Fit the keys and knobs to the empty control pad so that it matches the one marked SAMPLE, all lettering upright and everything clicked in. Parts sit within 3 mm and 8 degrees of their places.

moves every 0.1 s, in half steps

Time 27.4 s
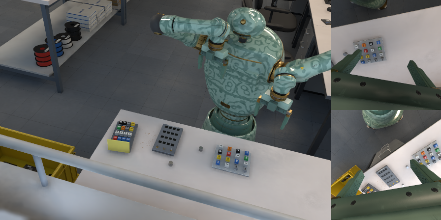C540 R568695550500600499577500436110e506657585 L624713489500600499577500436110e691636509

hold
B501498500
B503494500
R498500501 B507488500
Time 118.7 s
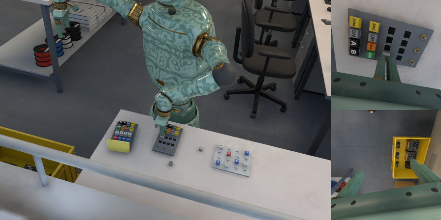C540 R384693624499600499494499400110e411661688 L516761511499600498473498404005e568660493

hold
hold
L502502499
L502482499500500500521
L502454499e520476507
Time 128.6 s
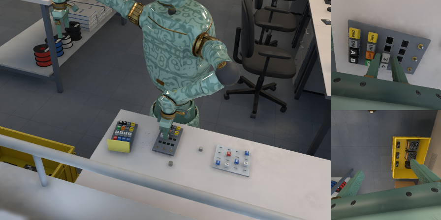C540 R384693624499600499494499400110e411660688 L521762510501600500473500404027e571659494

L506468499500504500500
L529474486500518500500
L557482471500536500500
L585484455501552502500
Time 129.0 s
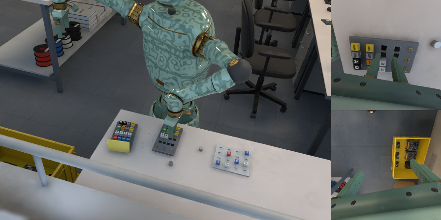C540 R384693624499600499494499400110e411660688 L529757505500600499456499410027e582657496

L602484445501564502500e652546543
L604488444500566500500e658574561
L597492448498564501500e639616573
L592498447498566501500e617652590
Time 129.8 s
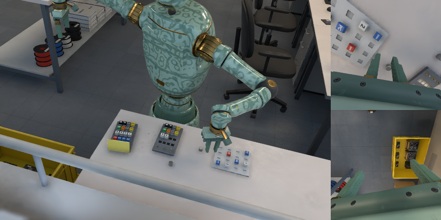C540 R384693624499600499494499400110e411661688 L575756481499600500401499489027e628699527

L605514441496564497500
L585512450496552497500
L562510463496536497500
L538506479496520497500
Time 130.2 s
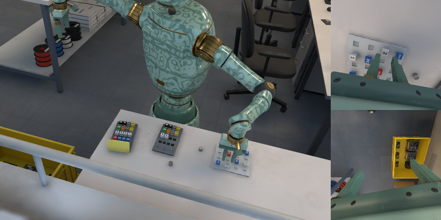C540 R384693624499600499494499400110e411661688 L592759473500600500403500522027e629706533

L517500490
L505498497499502498500
hold
hold
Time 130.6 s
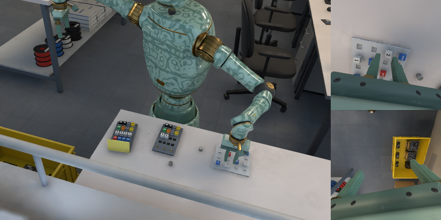C540 R384693624499600499494499400110e411661688 L593759472500600500403500525027e629706533

L496508500
L490522503
L490530503
L496532500
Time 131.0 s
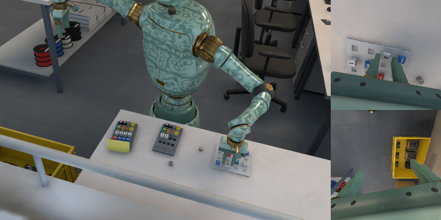C540 R384693624499600499494499400110e411660688 L591764473501600500403500525027e628708533

L499524498
L500516500
hold
L501502502
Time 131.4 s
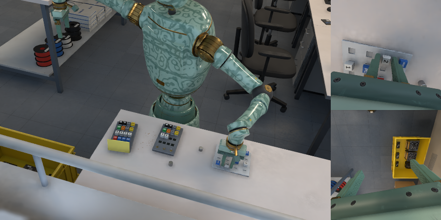C540 R384693624499600499494499400110e411660688 L591767472501600500403501525027e628710533

L501500502498500501473
hold
hold
hold
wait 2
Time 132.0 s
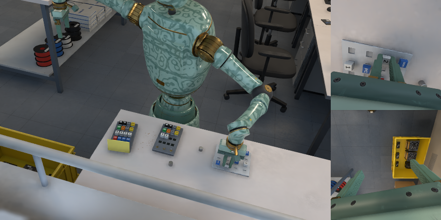C540 R384693624499600499494499400110e411661688 L591767473500600499403500525017e628710534

L500488500
L500476500
L501464502502500499500
L496460505502498499500
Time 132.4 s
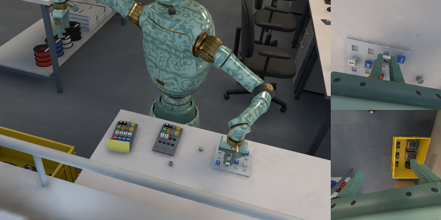C540 R384693624499600499494499400110e411661688 L591761473500600499403501524017e629708533

L475468516502482499500
L450480533502464499500
L423484547503448501500
L407484559503436501500
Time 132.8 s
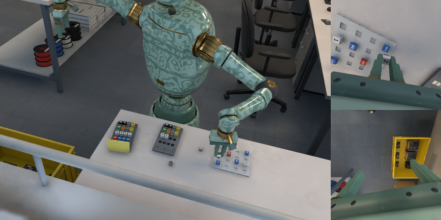C540 R384693624499600499494499400110e411660688 L578756479501600499400501494017e629701530

L400486563503430501500
L398488564503426501500
L398490564503426501500
L403494561503426501500
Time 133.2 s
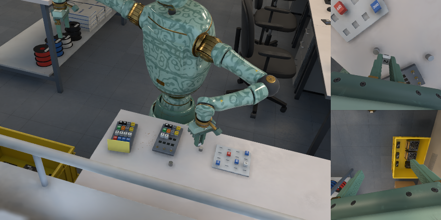C540 R384693624499600499494499400110e411660688 L558754490501600499413501450017e623686516

L406500557502428499500
L408504556502430499500
L407506554501434502500
L412508552501438502500
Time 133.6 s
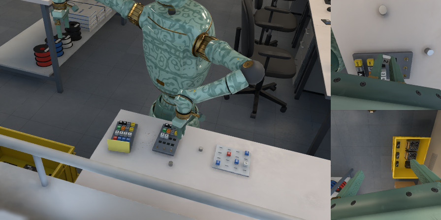C540 R384693624499600500494499400110e411660688 L534755503502600499454500411017e596659499

L431508541501452502500
L451506527501468502500
L476502514501484502500
L491500505501494502500
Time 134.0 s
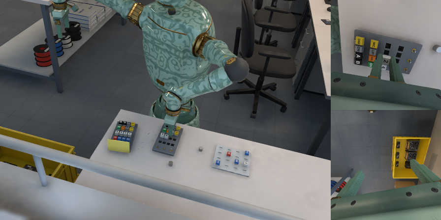C540 R384693624499600499494499400110e411660688 L525756509501600500473500404017e579655496

hold
hold
L501508497496500500500
L503518496491500500500
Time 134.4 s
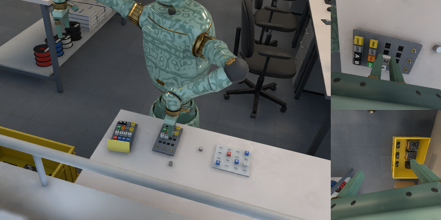C540 R384693624499600499494499400110e411660688 L525758508501600498473498404017e579655495

L503522496
L502522499
L500520500
L501518502
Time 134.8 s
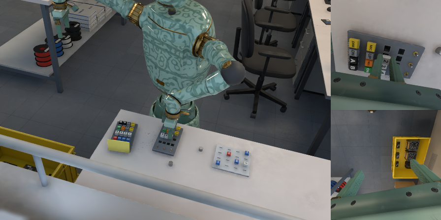C540 R384693624499600499494499400110e411661688 L525763508501600496473497404017e576658494

L500514500
L501514502
L502516499
L503520498
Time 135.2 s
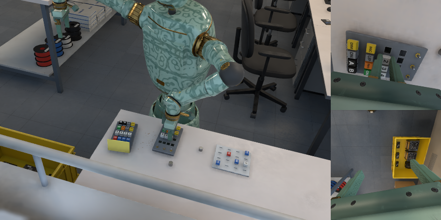C540 R384693624499600499494499400110e411660688 L526765508500600496473497404017e575659494

hold
hold
hold
L502508499
L499500498500500500510
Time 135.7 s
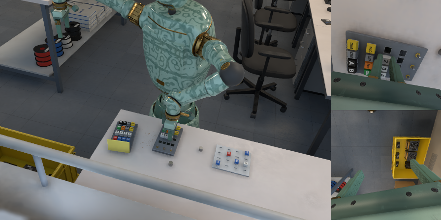C540 R384693624499600499494499400110e411661688 L526765508500600496473497404017e575659494

hold
hold
L501498502
L501496502
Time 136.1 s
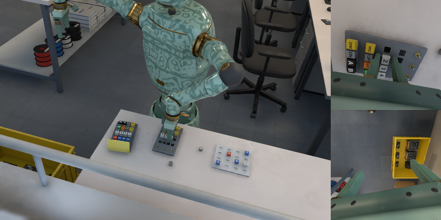C540 R384693624499600499494499400110e411661688 L525765508500600496473497404027e575659494

L500490500
L502482499e515494503
L503474501
L506468499500502500500
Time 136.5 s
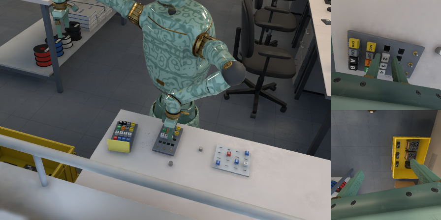C540 R384693624499600499494499400110e411660688 L525762508500600496473496404027e577658495

L528474489500514500500
L556484478500530500500
L587488467501544502500e635536537
Re500502500 L604486460501552502500e669568561
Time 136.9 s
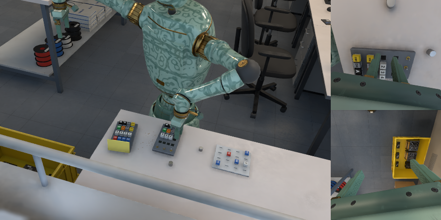C540 R384693624499600499494499400110e411660688 L537757503499600496455496411027e596659499

L590490468500548500500e652606571
L561494478500538500500e612644577
L548496480500532500500
L550498479499530498500
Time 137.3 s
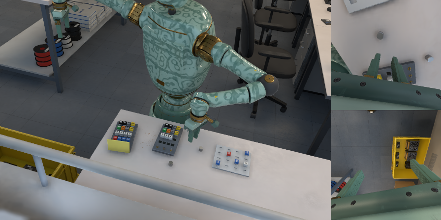C540 R384693624499600499494499400110e411661688 L552755498498600498432497426027e623688517

L569498473499538498500
L595498461497550499500
L612500454497558499500
L619504450499560498500
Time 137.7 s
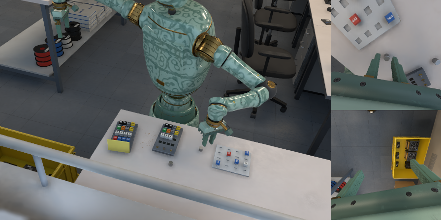C540 R384693624499600499494499400110e411661688 L569755492497600499413497451027e630705534

L620508449498562497500
L622510448496562497500
L617512451496558497500
L610512455498554497500e486532512
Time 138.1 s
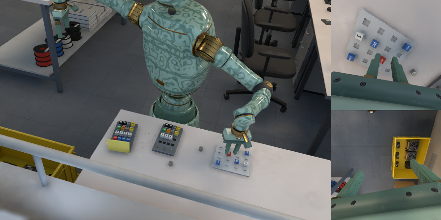C540 R384693624499600499494499400110e411661688 L598757481498600501400498500027e631713544

L590510464498544497500
L567508472498532497500
L541504484498518497500
hold
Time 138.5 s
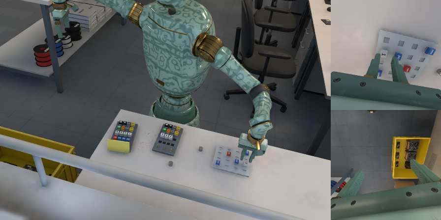C540 R384693624499600499494499400110e411661688 L612760476498600502403498524027e629716544

hold
L502498499
hold
L502508499
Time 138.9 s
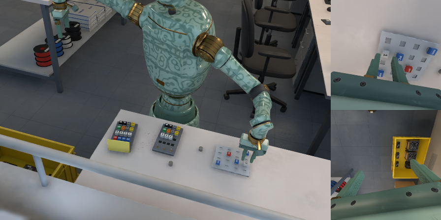C540 R384693624499600499494499400110e411661688 L613760476499600502403499525027e629716544

L503520501
L503528501
L502528499
L502522499
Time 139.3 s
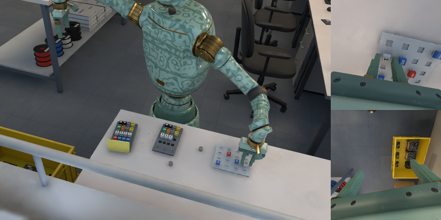C540 R384693624499600499494499400110e411661688 L613765476499600502403499525027e627719544

L500516500
hold
L500502500
L502500499498500501473
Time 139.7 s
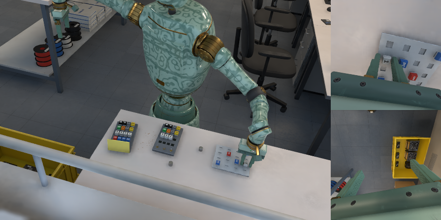C540 R384693624499600499494499400110e411661688 L613767476499600502403499525027e626721544

hold
hold
hold
hold
hold
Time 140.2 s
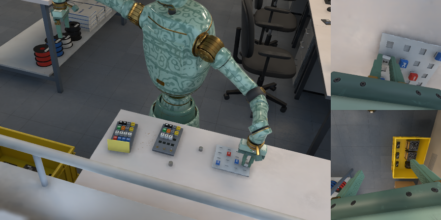C540 R384693624499600499494499400110e411661688 L613767476499600501403499525017e626721545

L499488503
L499476503
L499464503
L495460503502498499500
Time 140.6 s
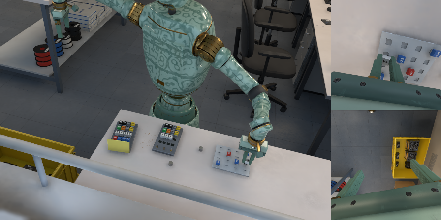C540 R384693624499600499494499400110e411661688 L613761476499600501403499524017e628718545

L473468513502486499500e511480496
L445482524503470501500
L416486538503454501500
L397486546503444501500
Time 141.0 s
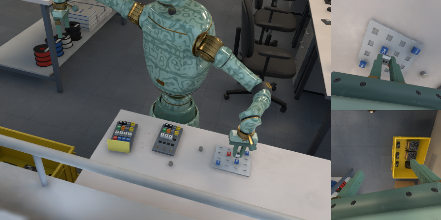C540 R384693624499600499494499400110e411661688 L599757481500600500400500499017e631713544

L388486549501440502500
L388488549503440501500e502464462
L389492548503438501500
L391494547503438501500
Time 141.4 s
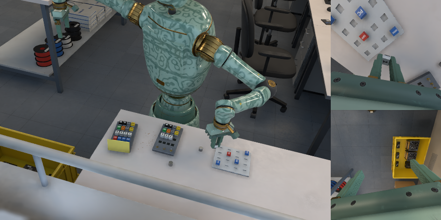C540 R384693624499600499494499400110e411661688 L575755490501600499411500455017e631705536

L389496548501438502500
L393498546501438502500
L410500539502446499500
L430502530502454499500
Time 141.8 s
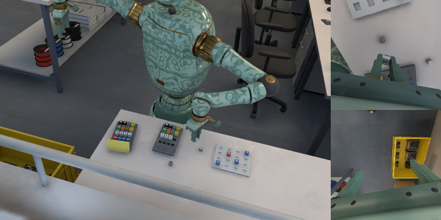C540 R384693624499600499494499400110e411661688 L553755498501600499436500423017e622686516

L438502525500458500500e403354417
L429504528498456501500
L414508534500452500500
L423508530501460502500
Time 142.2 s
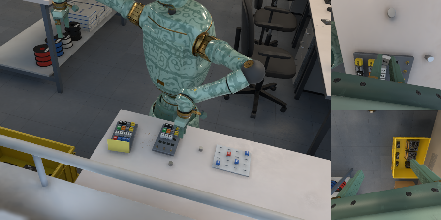C540 R384693624499600499494499400110e411661688 L538756504502600498460499408017e596659499

L444504522501472502500
L471500509499484503500
L488500502
hold
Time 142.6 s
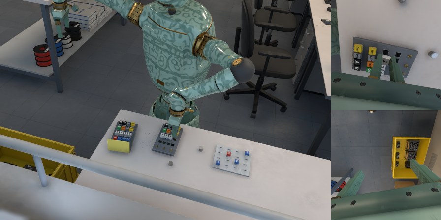C540 R384693624499600499494499400110e411661688 L530756507501600498473498404017e585656496

hold
L502500499511500499500
L503500501520500498500
L502502499521498497500
